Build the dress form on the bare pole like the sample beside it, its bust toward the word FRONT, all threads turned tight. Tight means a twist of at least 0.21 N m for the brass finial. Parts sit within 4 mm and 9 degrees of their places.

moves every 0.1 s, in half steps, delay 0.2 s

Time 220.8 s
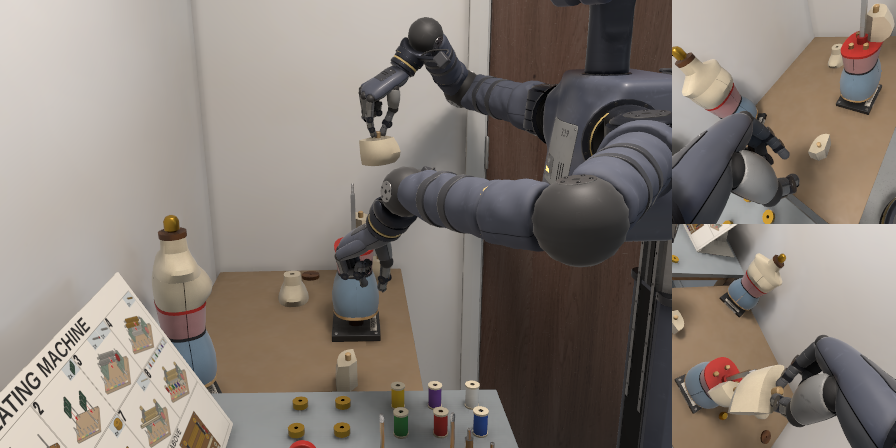C517 R520556598491598519412501453002t515534624i516557626m507545563r490543556l478542551e578541667 L511603507515597520580500441010t514471624i515434626m506456574r490460566l479461560e560549412

R498556471500464500500t501507498
R497558473500462500500t501508498i501493497
R497558475498462500500t501507499i501494498m500500499
R495560479498464500500t501505499
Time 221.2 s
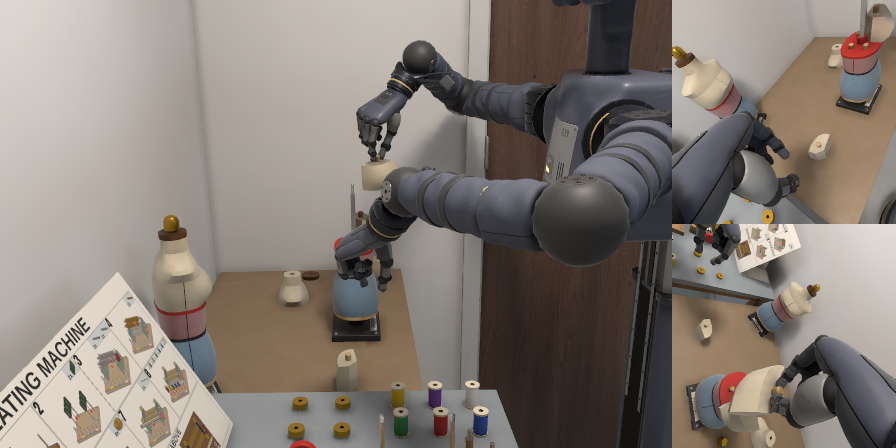C517 R519568590486598516429501430002t515534624i516557625m507544565r490543557l478541552e578546667 L511603507515597520580500441010t514471624i515434626m506456574r490460566l479461560e560549412

R494560483500464500500t500506498e502518500
R492558487500466500500t500503499i501496499m499500501e504514502
R487552492500470502500t500504499i501495499m499500502r500499501l500500501
R482550502500480500500
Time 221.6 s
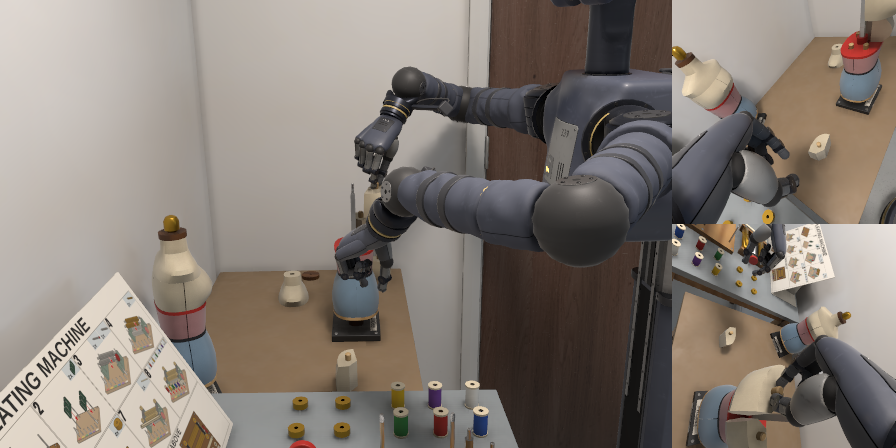C517 R518582586482598511451501413001t515534624i516557625m507544564r490543557l478541552e579550667 L511603507515597520580500441010t514471624i515434626m506456574r490460566l479461560e560549412

R476548511t500503499i500496498m500500502r500499502
R476532515500498500500l501499501
R482518516i500496499m500500502
R491508511
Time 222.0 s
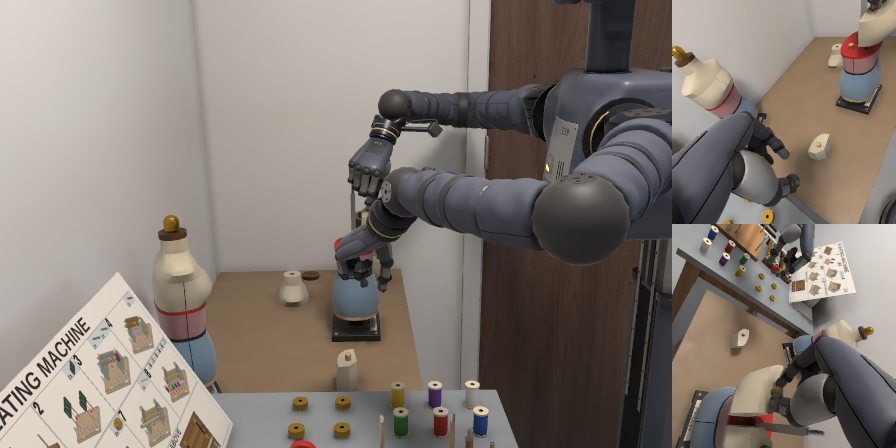C517 R513592587481598508462501407002t515534624i516557625m506544566r490541559l478541553e579554667 L511603507516597520580500441010t514471624i515434626m506456574r490460566l479461560e560549412

hold
R500498500
hold
hold
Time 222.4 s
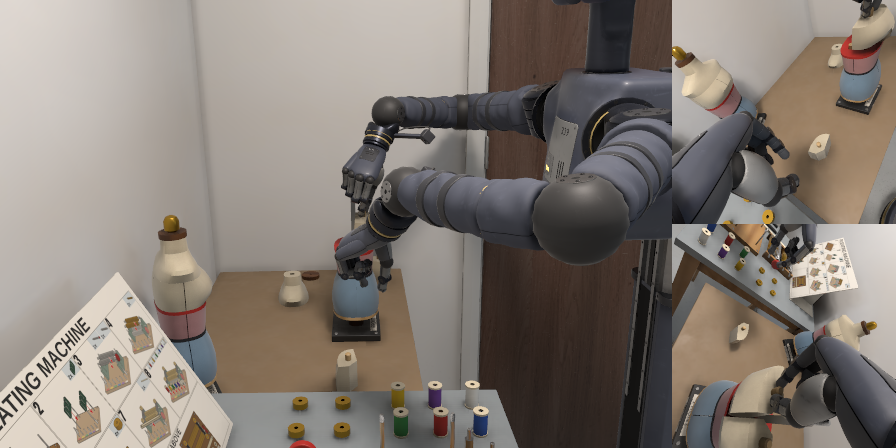C517 R511594588481598508462501407002t515534624i516557626m506544568r490541560l479540554e579554667 L511603507515597520580500441010t514471624i515435626m506456574r490460566l479461560e560549412

hold
R504504502496498501500
R503508504494496503500
R503510504
